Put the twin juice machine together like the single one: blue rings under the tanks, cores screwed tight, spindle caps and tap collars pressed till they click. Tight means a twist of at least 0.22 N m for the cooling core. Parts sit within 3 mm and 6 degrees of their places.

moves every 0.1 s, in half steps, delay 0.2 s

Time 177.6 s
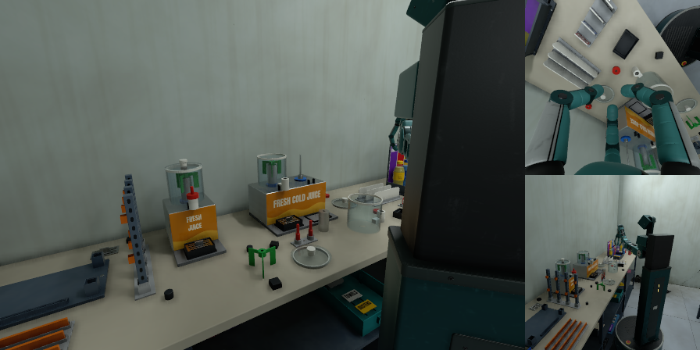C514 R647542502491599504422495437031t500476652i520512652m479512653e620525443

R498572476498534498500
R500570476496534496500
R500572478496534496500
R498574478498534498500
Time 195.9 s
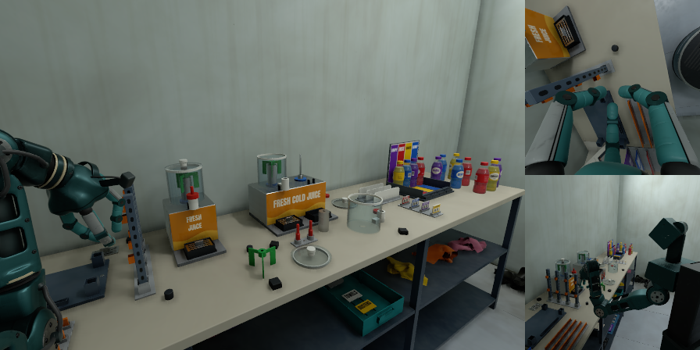C514 R415557364506593535463535414023t500481652i517510653m483510652e415573313

B531503585
B531503584
B531503582
B530503579
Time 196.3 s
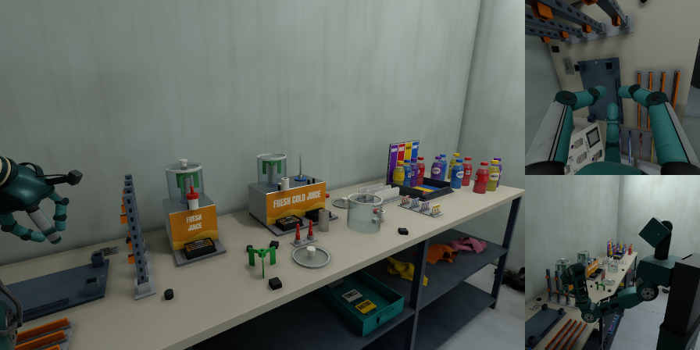C514 R383557367497593536486535407023t500481652i517510653m483510652e396573317

B528503574
B526503569
B524503563
B522502555
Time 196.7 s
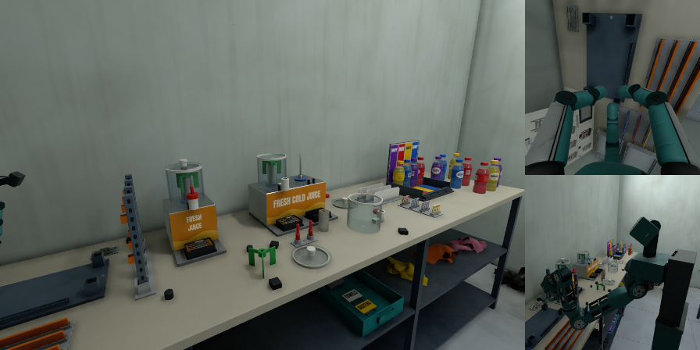C514 R353557362489593534508535407023t500481652i517510653m483510652e378573316

R503500500 B519502548
B517502542
B514502535
B511502526
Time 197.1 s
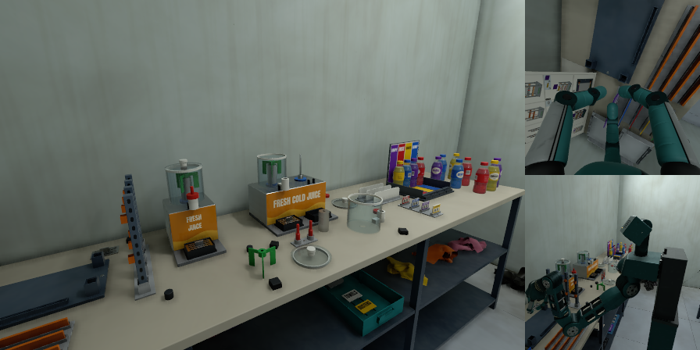C514 R333557354483593532523535409023t500481652i517510653m483510652e364573313

B507501518
R501498502 B504501510
hold
hold
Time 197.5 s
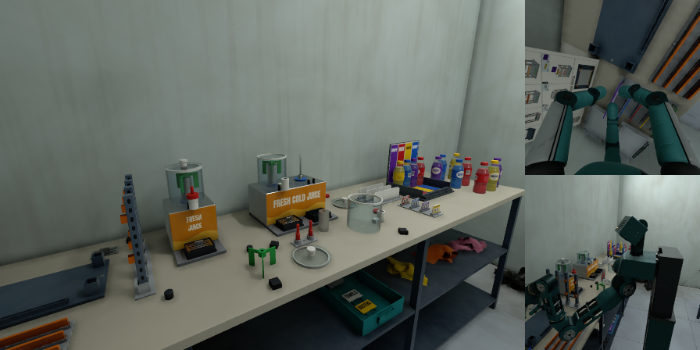C514 R325557350481593530530535411023t500481652i517510653m483510652e358573311

R502500499
hold
hold
R498476524501508504500 B500500500
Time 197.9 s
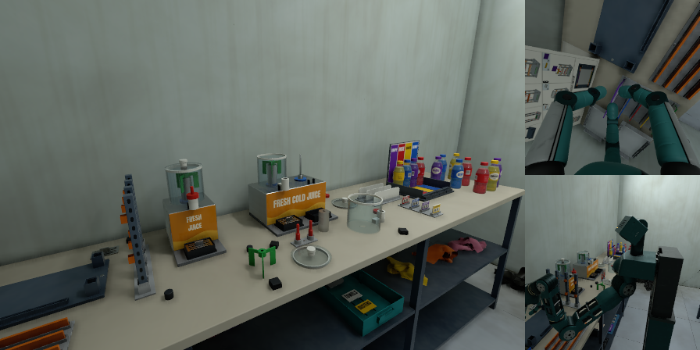C514 R325557350481593530530535411023t500481652i517510653m483510652e358573311

R496452548500518507500
R503448572499528506500
R512458588498532504500
R520466595498532504500
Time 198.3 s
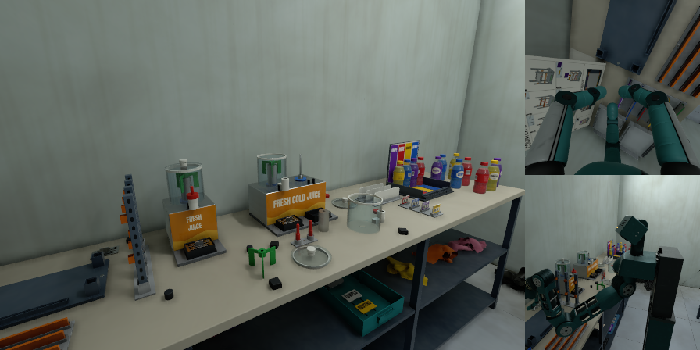C514 R325551357481593532521536409023t500481652i517510653m483510652e356569315

R527472594498532504500
R531482594497532502500
R533494595496530501500
R530512595493526498500
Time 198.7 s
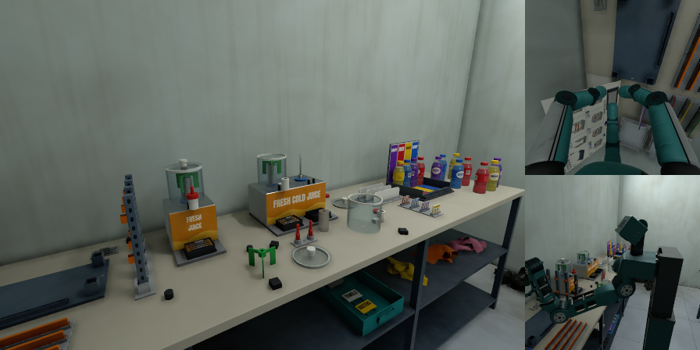C514 R330544378487593534497534406023t500481652i517510653m483510652e357558327

R525532591492524496500
R518552586493522498500
R514564579493518498500
R513572572494516499500
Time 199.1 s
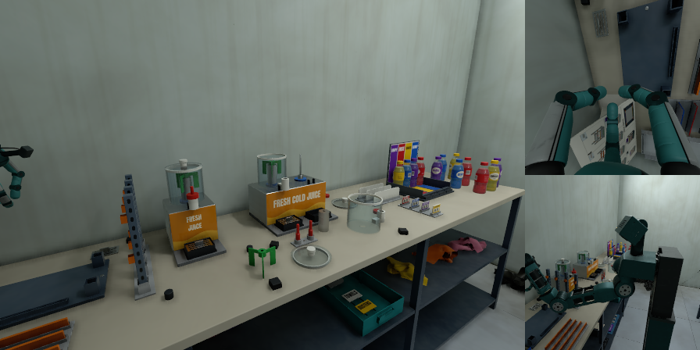C514 R336548399496595530478528407023t500481652i517510653m483510652e363552339

R514576567496516501500
R515582561497514500500
R517584557498514501500
R518586551500514503500
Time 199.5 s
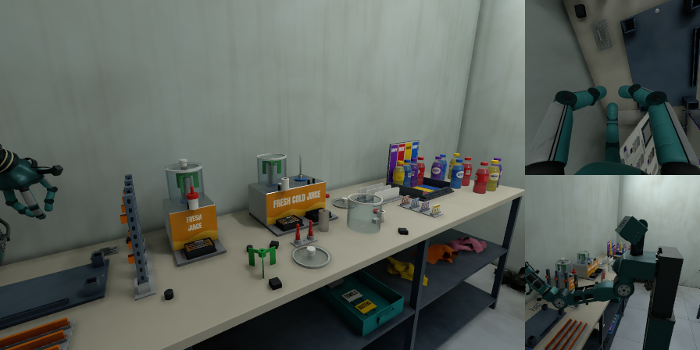C514 R340564414500597525467524409023t500481652i517510653m483510652e369552345

R520590547502514503500
R526586548502512503500
R532580551501510504500
R545564558499508506500
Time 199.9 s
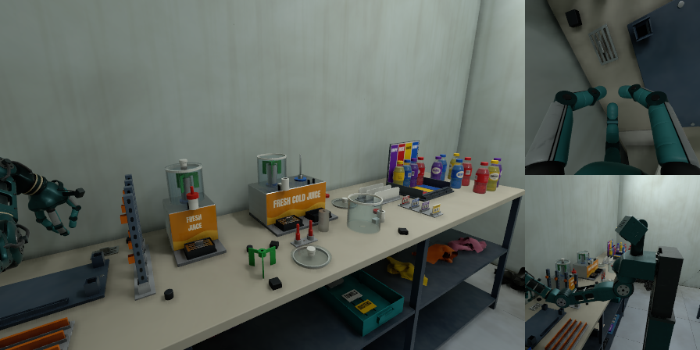C514 R344584426501597525457523413023t500481652i517510653m483510652e374555348

R556550563499508506500
R551540552499506506500
R538534534499504506500
R520520517
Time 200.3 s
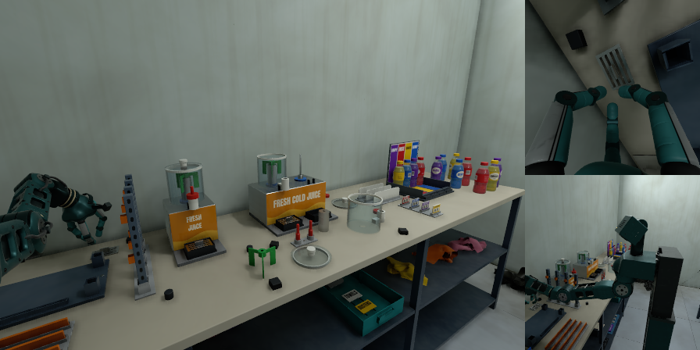C514 R354597438500597523450520416023t500481652i517510653m483510652e380553354

hold
R500500500
hold
R502500499
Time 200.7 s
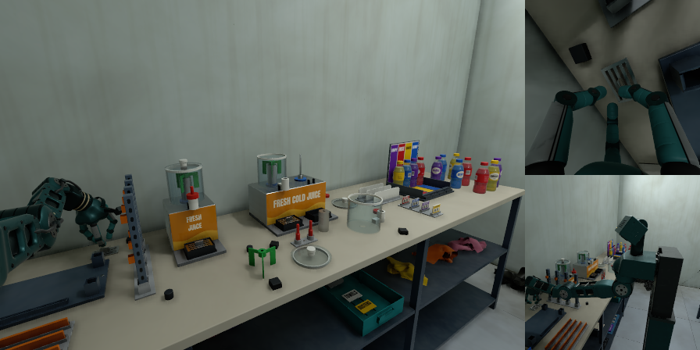C514 R358601442498597523449519416023t500481652i517510653m483510652e384551357

R504508495
R505518489
R502528493
R500532497
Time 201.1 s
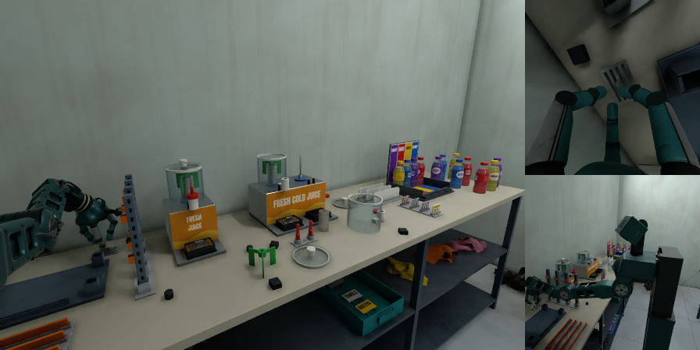C514 R358602441498597523449519416023t500481652i517510653m483510652e384553356

R500520500
R500508500
hold
Rt500502500i497498500m502499500
